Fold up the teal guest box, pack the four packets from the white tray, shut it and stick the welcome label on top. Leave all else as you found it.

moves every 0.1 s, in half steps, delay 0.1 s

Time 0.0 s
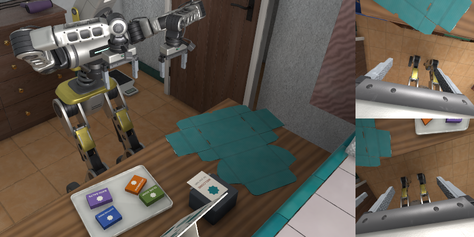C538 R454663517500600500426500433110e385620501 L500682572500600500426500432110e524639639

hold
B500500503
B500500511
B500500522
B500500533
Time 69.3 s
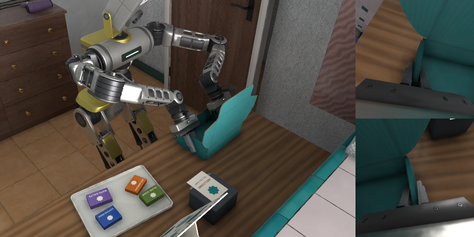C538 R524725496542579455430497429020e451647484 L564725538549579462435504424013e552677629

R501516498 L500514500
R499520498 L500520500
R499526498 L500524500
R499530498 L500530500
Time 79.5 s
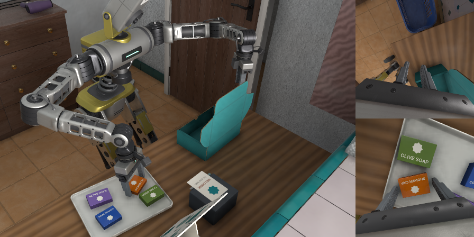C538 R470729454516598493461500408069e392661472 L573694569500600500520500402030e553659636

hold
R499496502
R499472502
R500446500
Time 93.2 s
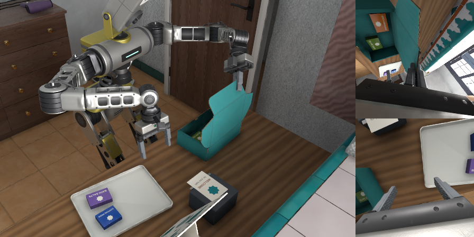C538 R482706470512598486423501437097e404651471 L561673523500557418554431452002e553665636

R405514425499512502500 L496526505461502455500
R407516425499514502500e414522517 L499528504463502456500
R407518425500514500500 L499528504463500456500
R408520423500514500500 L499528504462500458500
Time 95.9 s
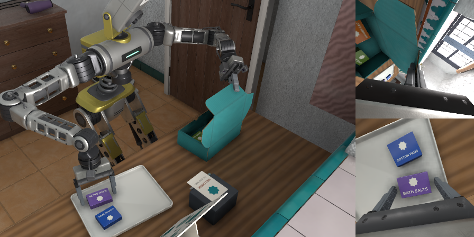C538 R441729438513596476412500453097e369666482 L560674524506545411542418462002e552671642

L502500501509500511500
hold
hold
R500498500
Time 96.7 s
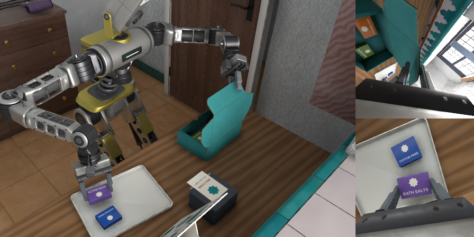C538 R441720438513596476412500453074e368665482 L560674524504549413546422459026e553670640

R500462500
R500486500
hold
hold
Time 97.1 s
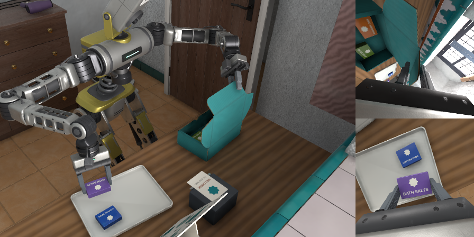C538 R441715438513596476412500453074e368665482 L560674524504549413546422459026e553670640

hold
hold
hold
R498500499
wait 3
R520494516500496500500 L501488519501500502500
R542488533500494500500 L500474542505500504500
R568480553500490500500 L504466564513498506500
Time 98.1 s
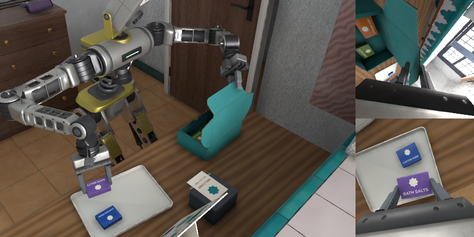C538 R444714440513596476413500452074e370664481 L560672527504549413547422458026e552669643

R585476564500488500500e554470472 L512472574524494511500
R594474571500486500500e567464470 L522488573536490513500
R596476572500486500500e573464471 L530508569547488511500
R596480572500486500500e584464475 L535522560555486510500
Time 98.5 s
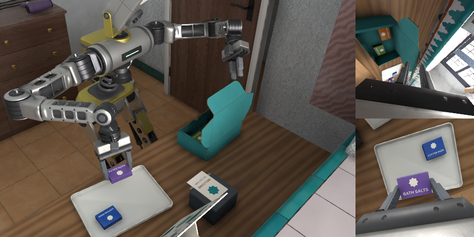C538 R462709454515596477417500444074e384657475 L564668542504567426555436446026e552662647

R598482572501486498500e587464480 L536524554557484510500
R598488572501486498500e594468486 L534528554557484510500
R595492574502486501500e600472492 L534528554555484510503
R595494574500486500500e604476499 L534526554555484510500
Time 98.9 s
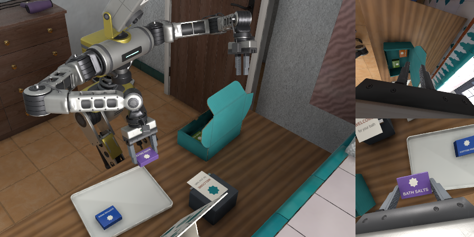C538 R483706470518596479424500436074e405650471 L571673554504592460565467432026e552654638

R597494574500488500500e606476508 L532522553555486510500
R595496574501490498500 L525516543544488507500e493464458
R595498575501492498500 L519510528530492505500e491464474
R592498577500494500500 L510504515516496501500
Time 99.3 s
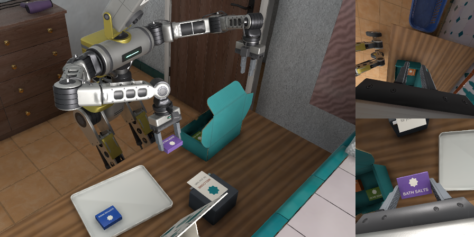C538 R504705486519596480429500429074e429646474 L578677564501600495573496432029e551647629

R594498577500494500500
R593500575501494498500 L500502500500500500500
R586500571501496498500 L500500500
R569506556
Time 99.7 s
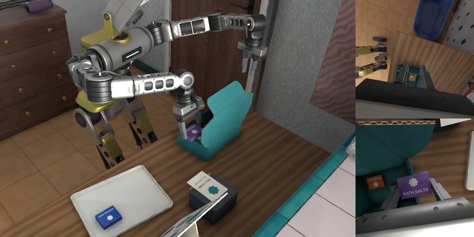C538 R525705503520596482432500427074e451646484 L579678565500600500574500433029e551646628

R552516536500498500500
R538536513
R528558496
R522580488
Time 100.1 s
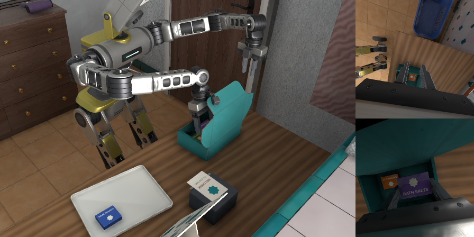C538 R535711509519596482433500426074e460651490 L579677565500600499574499433029e551646628

R519588485
R511574491
R503550497499498498508
R501524498
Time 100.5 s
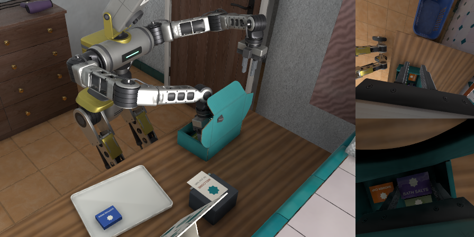C538 R539728507520596482433500426078e462659491 L579678565500600499574499433029e551646628

R499508498500500500500
hold
hold
R498474501e496480499
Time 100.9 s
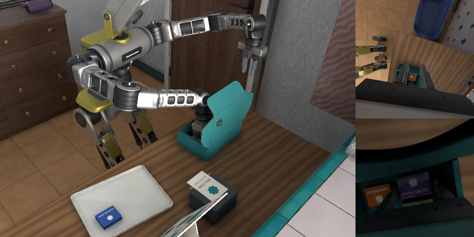C538 R539729507520596482433500425082e462660491 L579677565500600499574499433029e551646628

R494446505e492464498
R488420511e487452496
R480412517
R475422514
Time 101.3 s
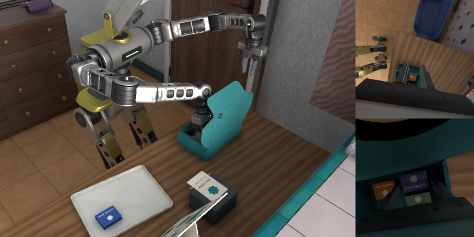C538 R537717508521596482433500426082e460650490 L579678565500600499574499433029e551646628

R470446502502502501500
R458470479503502503500
R443486459503502505500
R427492437505502506500
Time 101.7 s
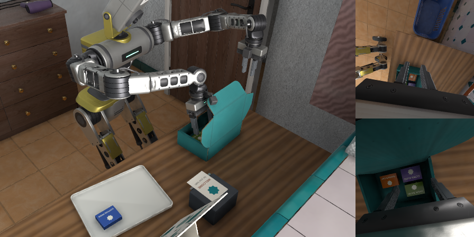C538 R529706507519597483433500426082e451646484 L579678565500600499574499433029e551646628

R412496424505502506504
R407498419505502506500
R407500419505502506500
R410500416505502506500e402506472
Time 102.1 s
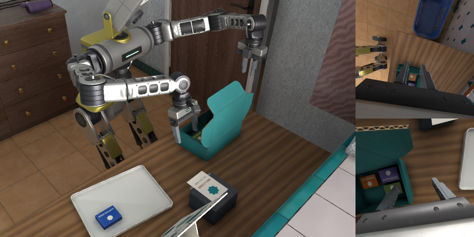C538 R510705490516598486431500427086e430648474 L579677565500600499574499433029e551646628

R414502410505504506503
R419504408503504505500
R422506404501504502500
R424508403499506502500
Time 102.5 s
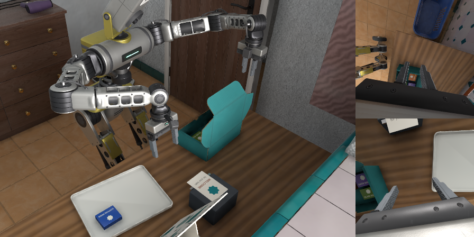C538 R491706471513599488430500429089e410651471 L579677565500600499574499433029e551646628

R427510402
R427512402498506499500e436516504
R427514402500506500500e444512507
R427516402500506500500e457514506
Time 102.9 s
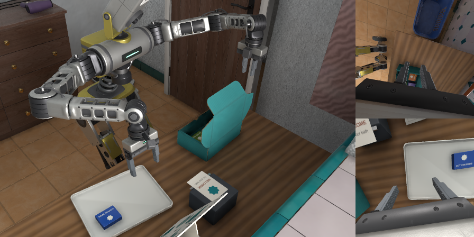C538 R475708449512598488427500432089e396655471 L579677565500600499574499433029e551646628

R428518402e465514506
R428520402498504501500
R429518407498506501500
R444516427
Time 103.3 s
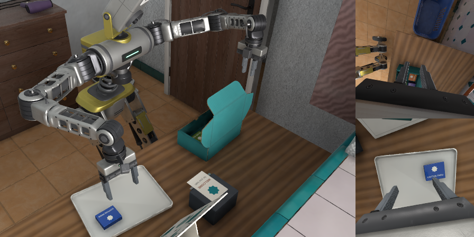C538 R459712428511599487425500434089e390658473 L579678565500600499574499433029e551646628

R463510450500502500500
R483504474
R496502493
hold
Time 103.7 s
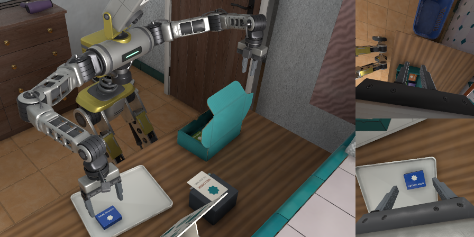C538 R451714419511599487424500435089e390659472 L579677565500600499574499433029e551646628

hold
hold
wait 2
R500498500
hold
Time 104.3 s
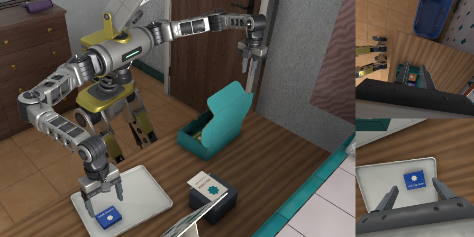C538 R452714419511599487424500435089e390659472 L579677565500600499574499433029e551646628

hold
hold
R499516502
R501534504
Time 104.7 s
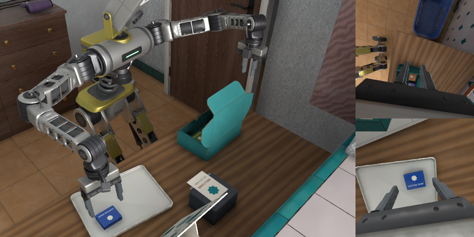C538 R452715419511599487424500435089e390659472 L579677565500600499574499433029e551646628

R499550504
R499558502
R499550502
R500536500
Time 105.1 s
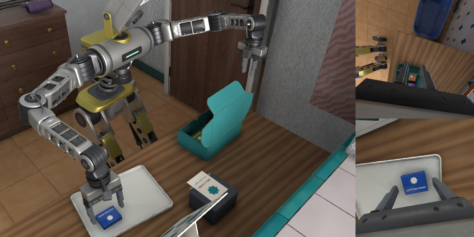C538 R452726420511599487424500435089e390662472 L579677565500600499574499433029e551646628

R500518500
hold
hold
R500498500500502500473
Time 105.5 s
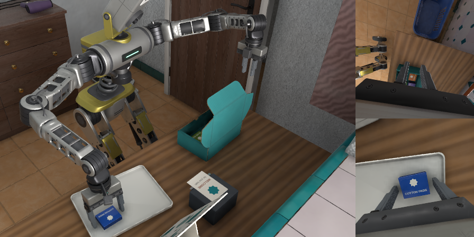C538 R452729420511599487424500435089e390663472 L579677565500600499574499433029e551646628

hold
hold
hold
R500496500
R500472500
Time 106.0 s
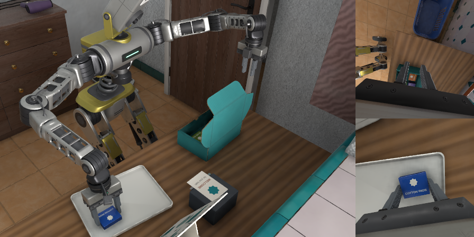C538 R452729420511599487423500436064e390662472 L579677565500600499574499433029e551646628

R500448500
R500438500
R500444500
R500466500
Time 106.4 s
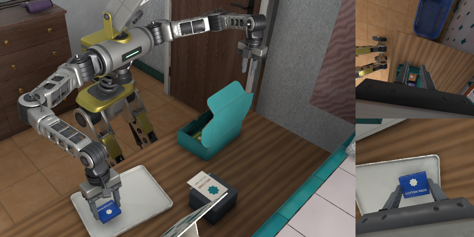C538 R452718420511598487423500436064e390660473 L579677565500600499574499433029e551646628

hold
hold
hold
R515496519500498500500e499488502
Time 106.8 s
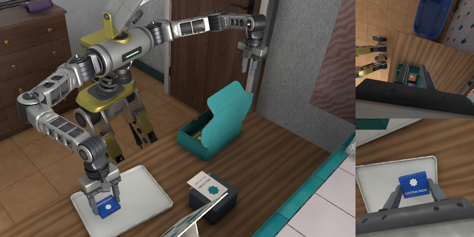C538 R452715420511599487423500436064e390660473 L579677565500600499574499433029e551646628

R533490543e502486501
R553480568500496500500
R565478584500494500500
R573476594
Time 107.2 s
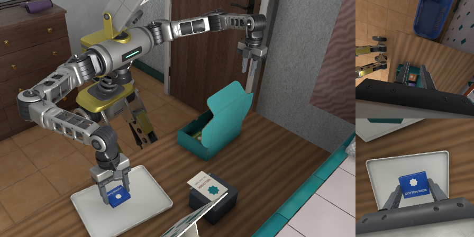C538 R462712433511598487425500434064e391657472 L579677565500600499574499433029e551646628

R574476596500496500500
R574480596500494500500
R573484594500494500500
R573488594502494501500e559476496
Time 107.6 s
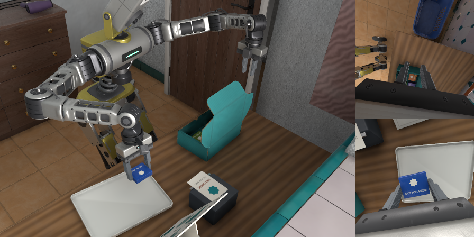C538 R478707454512598487427499431064e400654471 L579677565500600499574499433029e551646628

R574490596e569474499
R576492597501496498500e574478503
R574496596501494498500e579484506
R573496598e584482512
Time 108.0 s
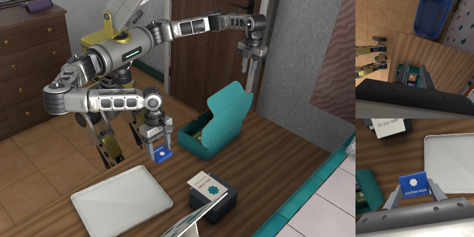C538 R495705475512598487430500429064e416649471 L579677565500600499574499433029e551646628

R573498598500496500500e590482520
R574498596e592484527
R572498596e592488533
R572498598502498499500e594490542
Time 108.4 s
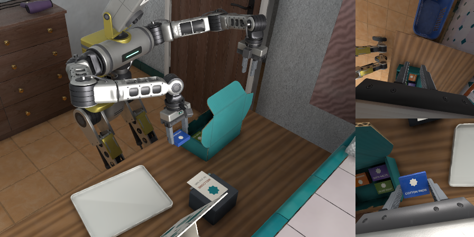C538 R511705496512598487431499427064e437645477 L579677565500600499574499433029e551646628

R572500598
R572502598500498500500
R572500598
R572500598
